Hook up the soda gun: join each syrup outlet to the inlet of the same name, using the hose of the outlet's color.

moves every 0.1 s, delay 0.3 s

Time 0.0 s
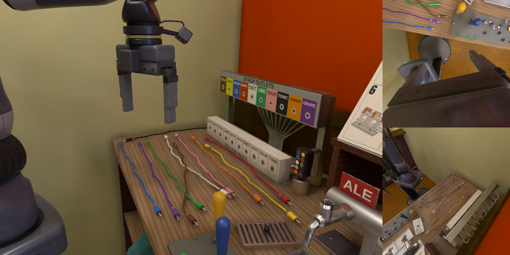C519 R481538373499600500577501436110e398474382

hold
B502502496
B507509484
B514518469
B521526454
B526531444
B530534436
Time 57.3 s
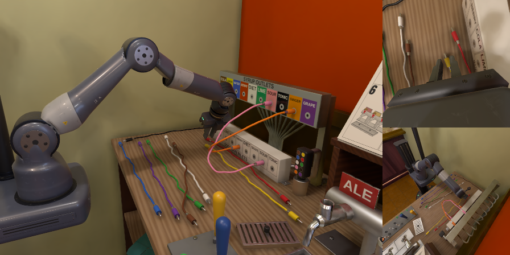C519 R519603514477586545589500546019e465515455

R500510497
R499506498
R499502499
hold
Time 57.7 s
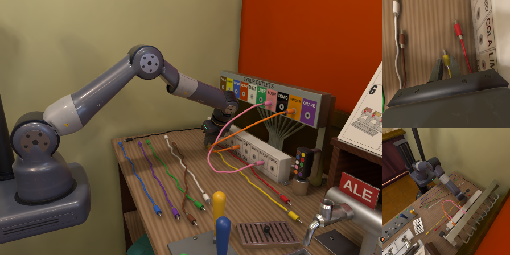C519 R520610513474586543585500552019e468520456

R500499499500500500481
hold
hold
hold
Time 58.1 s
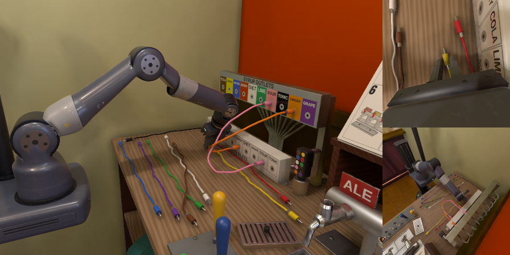C519 R520612512474586543585500552019e468520456

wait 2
R499489500
R499479500499502499500
R498472503497512498500
R497472506495522498500
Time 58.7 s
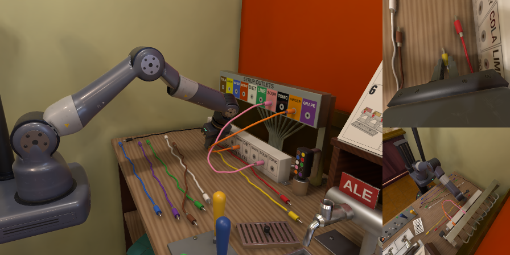C519 R520611512473586543585500552013e467519456

R495474511494527498500
R494479515494529499500
R491484519495530499500
R490489521496530500500
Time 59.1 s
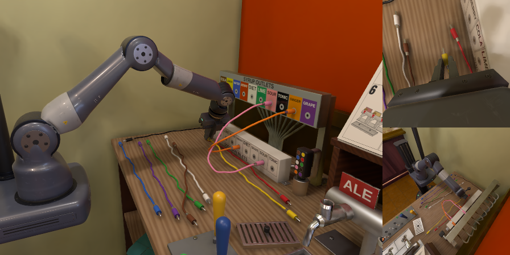C519 R519600514486589542595500532013e459508456

R489493523498531500500
R489496523499531500500
R488498524501532500500
R488500523502531500500
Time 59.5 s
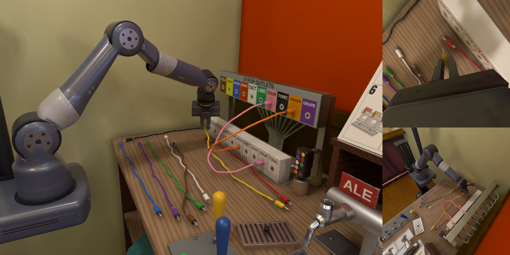C519 R516594523505593538599500487013e449501460

R489501522503531499500
R490501522504531497500
R492505522505531495500
R495509519504529495500
